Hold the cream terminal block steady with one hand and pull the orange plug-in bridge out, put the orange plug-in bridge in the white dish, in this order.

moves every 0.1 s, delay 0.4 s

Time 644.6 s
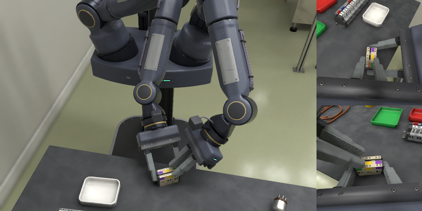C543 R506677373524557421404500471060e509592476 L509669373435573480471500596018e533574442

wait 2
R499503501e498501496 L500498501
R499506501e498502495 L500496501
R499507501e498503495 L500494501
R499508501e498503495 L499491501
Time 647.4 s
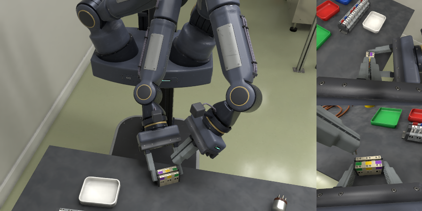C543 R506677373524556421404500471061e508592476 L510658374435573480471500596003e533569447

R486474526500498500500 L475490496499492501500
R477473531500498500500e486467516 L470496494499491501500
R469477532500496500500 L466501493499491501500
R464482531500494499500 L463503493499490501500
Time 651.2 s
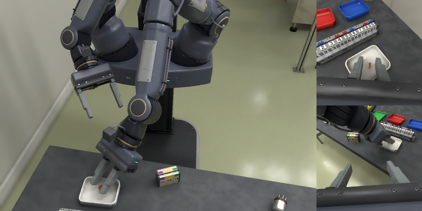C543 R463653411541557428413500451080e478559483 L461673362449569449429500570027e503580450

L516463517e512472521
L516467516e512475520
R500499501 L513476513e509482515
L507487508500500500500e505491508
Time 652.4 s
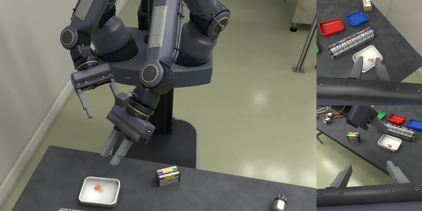C543 R463653411541557428413500451080e478559483 L469655370449569448429500570027e509565462

hold
hold
hold
hold
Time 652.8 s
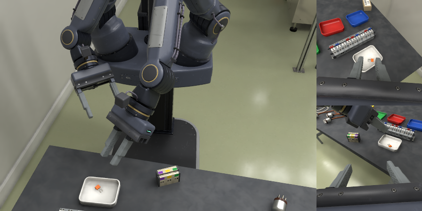C543 R463653411541557428413500451080e478559483 L469655370449569448429500570027e509565462

done
